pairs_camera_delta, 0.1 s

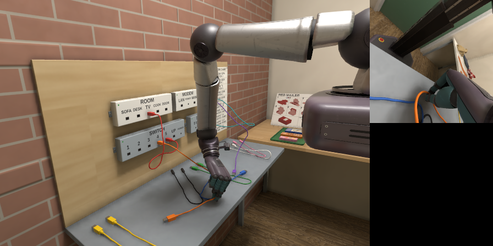R 107 258 748, -25 97 4, 56 18 -81, 0, tips 15 42 125, 17 52 126, 6 45 63, -10 43 56, -22 41 51. Base. Camera 1278, -4 -97 -24

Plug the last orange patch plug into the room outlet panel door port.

position x=+0 y=+0 z=+0 grip=+8 thumb thumb_x=+0 thumb_y=-20 thumb_z=+0 index index_x=-1 index_y=+20 index_z=+1 middle middle_x=+0 middle_y=-2 middle_z=+8 ring ring_x=+0 ring_y=-2 ring_z=+7 little little_x=+0 little_y=-1 little_z=+3 | base forward=+0 left=+0 turn_left=+0.0
